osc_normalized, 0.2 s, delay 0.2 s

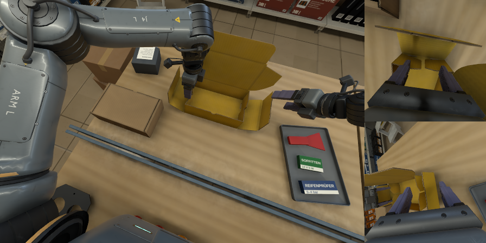R 583 -236 1011, 41 48 -78, 2 -86 -52, 70. L 562 107 946, 2 -1 -100, 100 1 2, 74. Base. Camera 213 19 1466, 34 12 -93, 34 -94 0

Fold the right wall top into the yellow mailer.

[0.001, 0.039, -0.209, 0.009, -0.001, -0.006, -0.49, 0.000, 0.000, 0.000, 0.000, 0.000, 0.000, -0.58, 0.000, 0.000, 0.000]
